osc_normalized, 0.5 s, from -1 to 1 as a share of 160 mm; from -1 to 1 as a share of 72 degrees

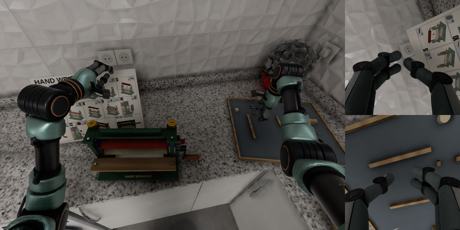R 620 -407 93, 0 0 -100, 95 -30 0, 25, tips 0 -22 145, 12 21 147, -12 21 147. L 596 231 337, 93 -21 -31, -23 35 -91, 3, tips 0 10 145, 12 -10 147, -12 -9 146. Base. Head 0 49. Camera 127 5 657, 66 0 -75, 0 -100 0

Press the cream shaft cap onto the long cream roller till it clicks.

[0.011, -0.020, -0.014, 0.003, 0.001, 0.000, 0.59, 0.000, 0.000, 0.000, 0.000, 0.000, 0.000, 0.000, 0.000, 0.000, 0.012, -0.026, -0.001, 0.000, 0.000, 0.000, 0.96, 0.000, 0.000, 0.000, 0.000, 0.000, 0.000, 0.000, 0.000, 0.000, 0.228, -0.371, 0.148, 0.000, 0.000]
